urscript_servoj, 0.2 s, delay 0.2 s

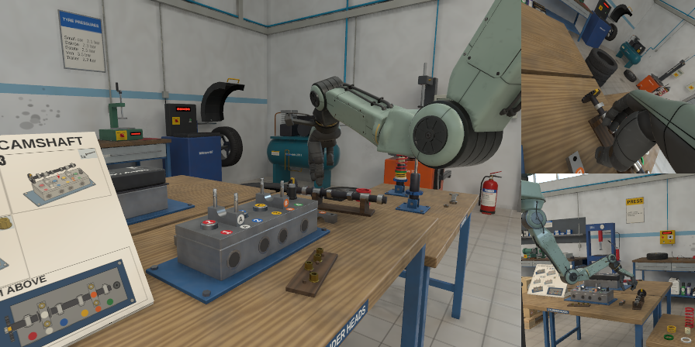R joints 9 25 86 -20 -77 26, 719 -153 964, -1 -5 -100, 80 -60 3, 42, tips 19 26 148, 30 86 150, 8 87 150, -14 48 80. Torso joints 747. Camera 11 483 1138, 84 -52 -17, -53 -85 -1
servoj([0.1533, 0.4319, 1.4929, -0.3436, -1.3434, 0.4553])
rq_move(162)
set_thumb([0.019, 0.026, 0.148])
set_index([0.030, 0.086, 0.150])
set_middle([0.008, 0.087, 0.150])
set_ring([-0.014, 0.048, 0.080])
set_torso([0.747])

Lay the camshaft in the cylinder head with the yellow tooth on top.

servoj([0.2039, 0.5699, 1.2417, -0.4401, -1.3331, 0.7463])
set_index([0.030, 0.086, 0.149])
